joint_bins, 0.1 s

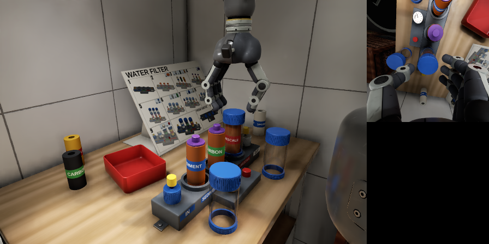R joints 31 33 38 111 -42 53 -34, 566 0 916, 0 0 -100, 74 67 0, 64, tips 0 -45 175, 30 42 178, 0 42 178, -30 42 178. Torso joints 752. Camera 41 310 1081, 90 -28 -34, -31 -95 -3

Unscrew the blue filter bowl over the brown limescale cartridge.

120 126 118 128 136 126 166 106 128 128 128 128 128 128 128 128 128 128 128 128 128
